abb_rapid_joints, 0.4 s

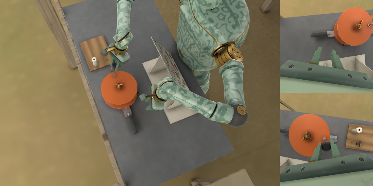R joints 107 11 -90 79 -126 96 19, 585 13 191, 32 13 -94, 37 -93 0, 26. L joints 128 62 -107 113 -111 90 3, 508 284 222, 32 -12 -94, -34 -94 0, 32. Torso joints 292. Base. Camera 695 584 1276, -15 -33 -93, -93 37 2
T_ROB_R: MoveAbsJ [107.4,10.6,-89.5,79.0,-126.2,95.6,18.6], vmax, fine, tool0;
T_ROB_R: g_MoveTo 26.4;
T_ROB_L: MoveAbsJ [127.8,62.3,-106.7,112.6,-111.1,90.3,3.3], vmax, fine, tool0;
T_ROB_L: g_MoveTo 32.0;
Set_torso [291.6];
Set_base [0.0,0.0,0.0];

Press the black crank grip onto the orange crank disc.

T_ROB_R: MoveAbsJ [107.1,8.9,-89.2,76.9,-125.6,94.6,16.7], vmax, fine, tool0;
T_ROB_R: g_MoveTo 0.0;
T_ROB_L: MoveAbsJ [127.8,62.3,-106.7,112.6,-111.1,90.3,3.2], vmax, fine, tool0;
Set_base [0.1,-0.1,0.0];
